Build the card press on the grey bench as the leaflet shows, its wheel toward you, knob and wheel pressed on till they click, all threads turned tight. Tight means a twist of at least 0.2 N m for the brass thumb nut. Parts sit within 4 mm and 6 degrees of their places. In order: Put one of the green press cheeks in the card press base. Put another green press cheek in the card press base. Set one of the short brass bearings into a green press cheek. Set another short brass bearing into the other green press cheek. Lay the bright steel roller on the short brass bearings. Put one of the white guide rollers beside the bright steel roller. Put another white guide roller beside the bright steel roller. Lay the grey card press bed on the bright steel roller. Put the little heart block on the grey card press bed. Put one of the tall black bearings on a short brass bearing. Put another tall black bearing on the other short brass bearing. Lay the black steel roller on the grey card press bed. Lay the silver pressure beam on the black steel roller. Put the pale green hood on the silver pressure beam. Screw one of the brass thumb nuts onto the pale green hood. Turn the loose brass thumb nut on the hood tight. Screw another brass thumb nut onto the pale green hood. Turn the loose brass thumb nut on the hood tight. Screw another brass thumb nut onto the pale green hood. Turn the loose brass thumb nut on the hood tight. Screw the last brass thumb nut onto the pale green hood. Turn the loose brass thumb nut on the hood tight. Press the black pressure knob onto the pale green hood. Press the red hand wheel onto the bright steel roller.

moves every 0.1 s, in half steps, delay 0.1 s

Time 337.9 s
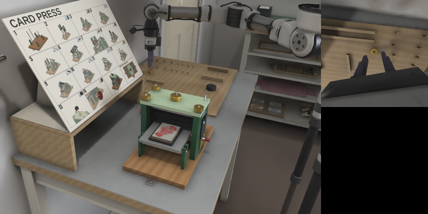C529 R493623576501600499504500600039e584565574

hold
hold
hold
hold
R501524496
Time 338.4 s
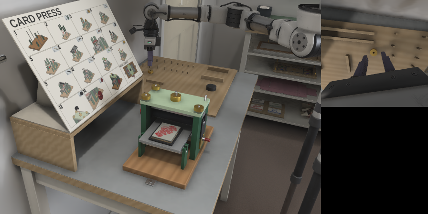C529 R492623576500600500504500600039e584565574

R504550493
R504556495
R501542498
R498522499
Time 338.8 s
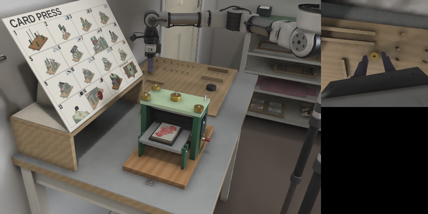C529 R493633576500600500504500600039e584569575

hold
hold
R500500500500500500473
hold
hold
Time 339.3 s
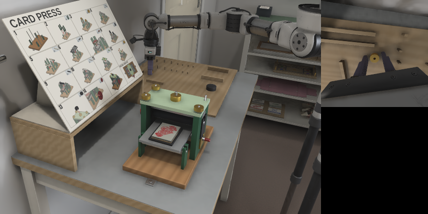C529 R493634575500600500504500600037e584570574

hold
hold
hold
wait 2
R501480498
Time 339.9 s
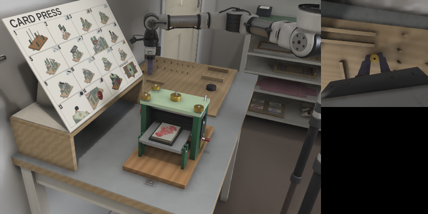C529 R493634575500600500504500600024e584570574

R502458494500496500500
R508446475500486500500
R514450454500474500500
R519462439498466499500
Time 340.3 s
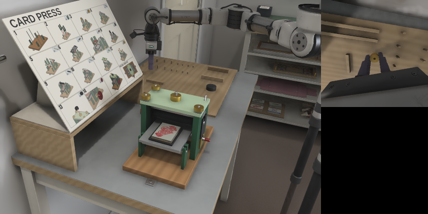C529 R494624571500600500494500600024e586565575

R520474435499462497500
R519480432500462500500
R519480432500462500500
R521480433498462499500e506496502
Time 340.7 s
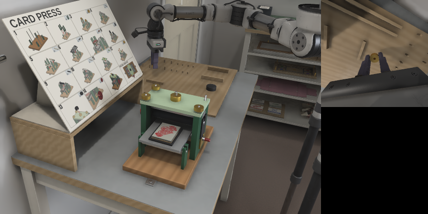C529 R498619557500600500468500595024e588563576

R521480433499462497500
R519480432501462498500
R517478432500462500500
R519482432498462499500
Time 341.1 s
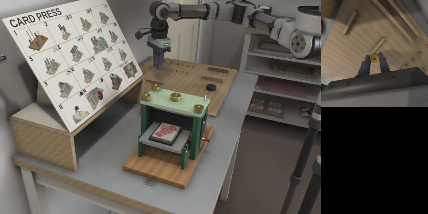C529 R503615543500600500443500582024e587561576

R520482435498462499500
R520480435500462500500
R519478432500462500500
R519480432498462499500
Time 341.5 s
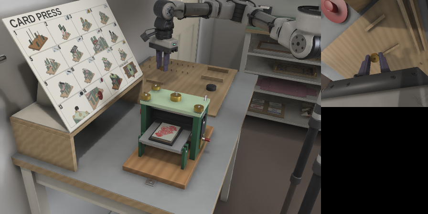C529 R507611529500600500422500563024e586559575

R519480432498464499500
R519480432500464500500e479496488
R521480433500462500500e474498485
R520482435500462500500
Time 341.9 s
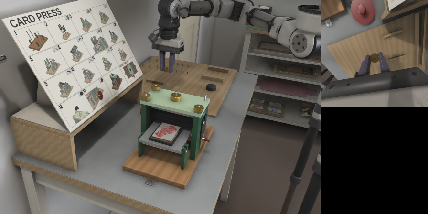C529 R511606515500600500408500540024e581558573

R518482434498462499500
R519480432498462499500
R521480433500462500500
R521478433500462500500
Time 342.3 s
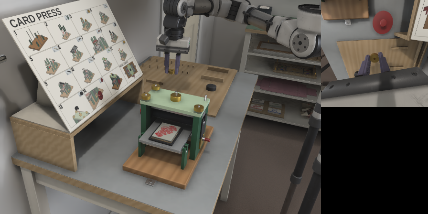C529 R515602501500600500401500513024e576556569

R521480433501462498500
R519480432501462498500
R519480432500462500500
R518480434498462499500
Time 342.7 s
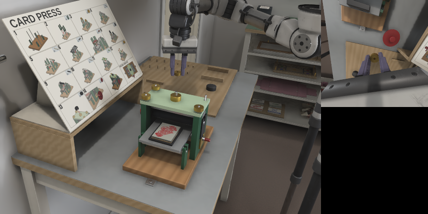C529 R520598487501600500401501485024e569553562

R520480435498462499500e471474467
R521480433500462500500e474462466
R521480433500462500500e471466461
R521480433498462499500
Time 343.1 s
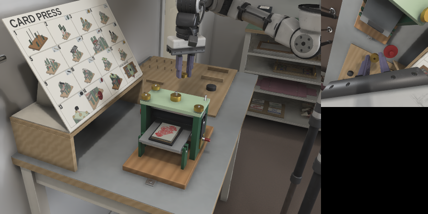C529 R524594473501600500409501458024e562547555

R518480434498464499500
R518480434500464500500
R521480433500462500500
R521480433500462500500
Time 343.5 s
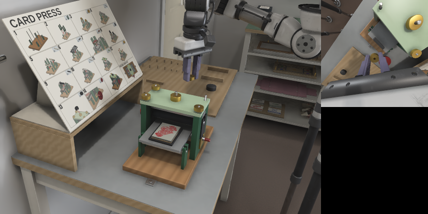C529 R528590459501600500424501435024e555545545

R519480432498462499500
R519480432498462499500
R521480433500462500500
R520480435499462502500
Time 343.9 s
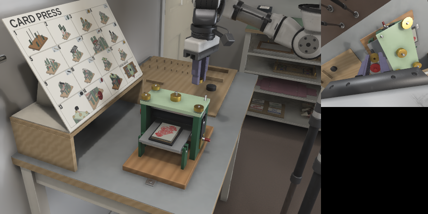C529 R533585445501600500444500417024e549543533

R519484439499464502500
R513506456500476500500
R507526475500488500500
R503526492498494499500
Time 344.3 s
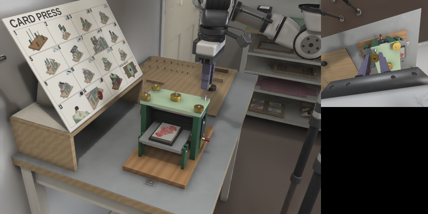C529 R536586435501600500461500408024e545544525

hold
hold
hold
hold
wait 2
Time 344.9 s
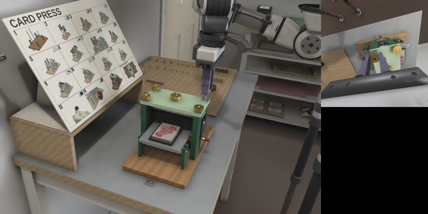C529 R536588435501600499462500408024e545545525

R499506497502502501500
R499512497
R501516498
R500514500
R500508500
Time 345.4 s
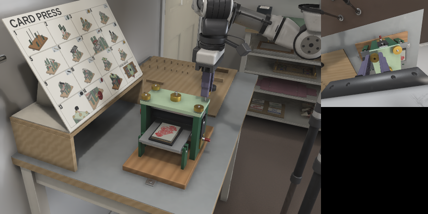C529 R536590435501600500461500408024e545546525

hold
hold
R500500500
R500502500
R500508500
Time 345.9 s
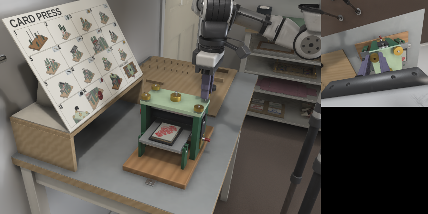C529 R536591435501600500461500408024e545546525

R500514500
R500512500
hold
hold
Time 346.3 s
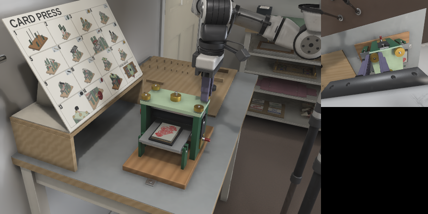C529 R536593435501600500461500408023e545547525

R500502500500546500500
R500502500500592500500
R500502500502612501500
R500502500502614501500
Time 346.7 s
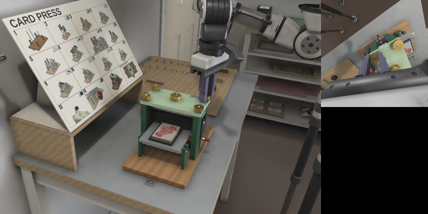C529 R536593435501600500421501439023e546543525

R500502500500614500500
R500502500500614500500
R500502500502614501500e511470499
R500502500502616501500e501496498
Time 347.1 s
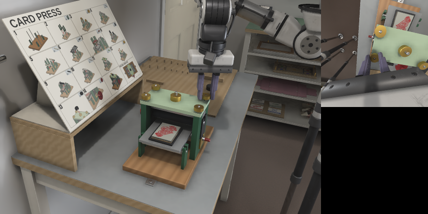C529 R536593435501600500402501517023e548536525

R502502501502614501500e500500500
R502502501500614500500e498504499
R503502499502614501500e498502499
R503502499502614501500e501498498
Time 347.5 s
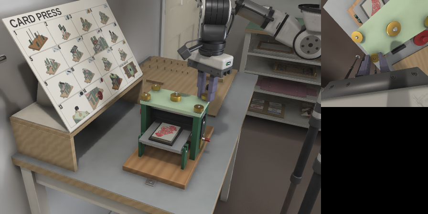C529 R536593435501600500446500584023e548536525

R503502499500614500500e499504497
R503502499500614500500e501498498
R503502499500614500500e497506497
R503502499500614500500e499502497
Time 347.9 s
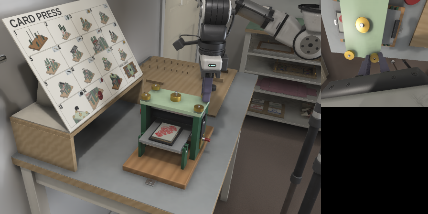C529 R536593435501600500526500597023e548536526

R503502499500614500500e501494496
R503502499500614500500e499500497
R503502497500614500500e501496496
R503502497500608500512
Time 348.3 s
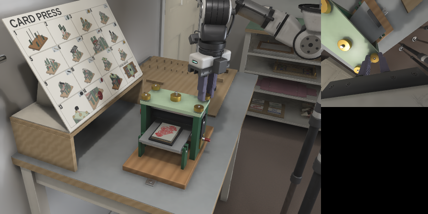C529 R536593435500600500588500547023e548535526

R501502496500570500500
R501502496500528500500
R501502496500506500500
hold
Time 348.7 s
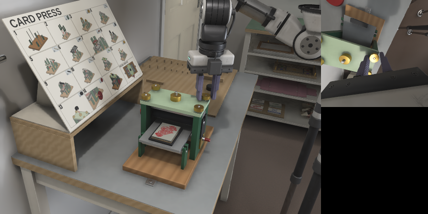C529 R536593435501600500599499516035e550532525

hold
hold
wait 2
R500500500500454500500
R500500500500406500500
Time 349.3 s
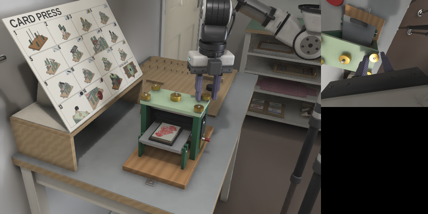C529 R536593435500600500596500527035e549533525

R500500500501386498500e483544500
R500500500500384500500
R500500500500384500500
R500500500500384500500
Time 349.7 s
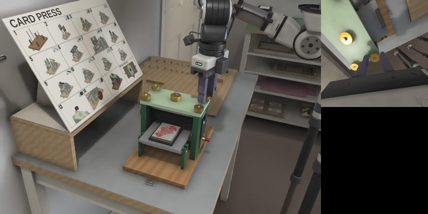C529 R536593435501600500544500590035e546541525

R500498500500384500500
R500500500500384500500e490536499
R500500500500384500500
R500500500501384498500e496512499
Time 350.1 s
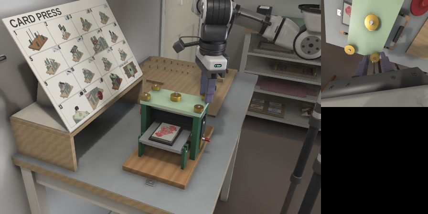C529 R536593435500600500463500593035e544548524

R500500500500386500500e502494501
R500500500500386500500
R500500500498384499500e501500503
R500500500499384497500e502492501
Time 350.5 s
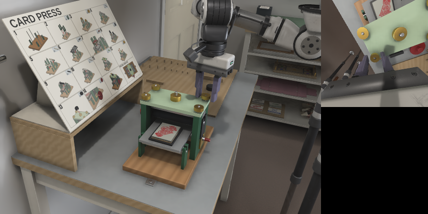C529 R536593435501600500406501535035e544548524

R499500502500384500500
R500500500500384500500e500500500
R500500500500384500500e502494501
R500498500500384500500
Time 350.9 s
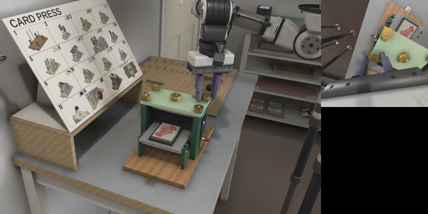C529 R536593435501600500411501454035e545547525

R500500500500384500500e496512499
R500500500501384498500e501494503
R500500500501384498500
R500500500500386500500e499506502
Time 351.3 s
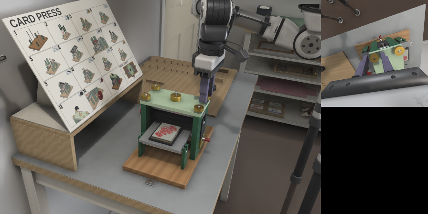C529 R536593435501600501475501403035e544548524

R500500500498386499500e503492503
R500498500500384500500
R500498500500384500500
R501502498501384498500e500498500
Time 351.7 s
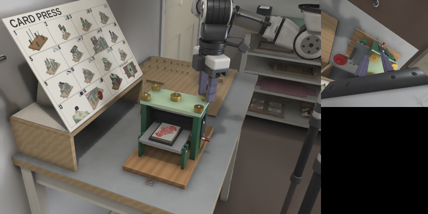C529 R536592435500600500555500417035e544549524

R500500500501384498500
R500498500500392500500e499504502
R500500500500430500500
hold
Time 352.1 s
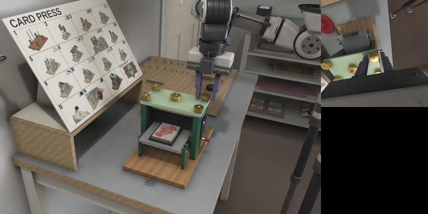C529 R536592435501600500596499473035e544549524

R500500500500496500500
R500500500500500500477
hold
hold
hold
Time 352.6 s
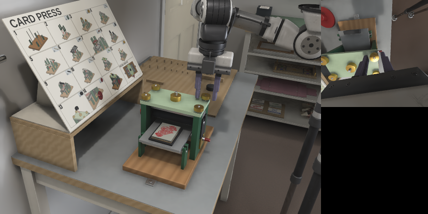C529 R536592435501600501597500475026e544549524

hold
hold
R502500501500508500500
R502500501500546500500
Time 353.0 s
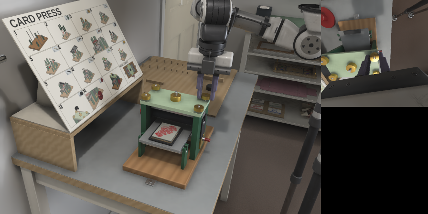C529 R536592435501600501596500473025e544549524

R502500501500590500500
R502500501500612500500
R503500499500616500500
R503500499500616500500
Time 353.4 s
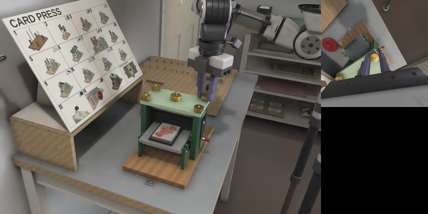C529 R536593435501600500555500416025e545544525

R503500499500618500500
R503500499502618501500
R503500499502616501500
R503500499500616500500e507480498
